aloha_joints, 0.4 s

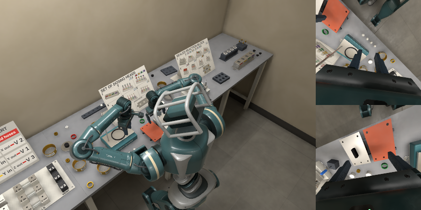R joints 102 25 -94 110 99 -97 -96, 384 -83 960, 0 -17 -99, 0 99 -17, 110. L joints 139 51 -105 125 -52 92 108, 304 179 1091, 0 -1 -100, -60 80 -1, 37. Torso joints 343. Base. Camera -445 514 2094, 57 -42 -71, -59 -81 0
[2.430, 0.892, -1.838, 2.190, -0.907, 1.611, 1.882, 0.34, 1.779, 0.440, -1.646, 1.918, 1.734, -1.692, -1.678, 1.00, 0.343, 0.000, 0.000, 0.000]

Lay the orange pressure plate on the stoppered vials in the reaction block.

[2.431, 0.891, -1.837, 2.189, -0.905, 1.612, 1.883, 0.34, 1.681, 0.286, -1.724, 1.860, 1.614, -1.601, -1.697, 1.00, 0.342, 0.000, 0.000, 0.000]
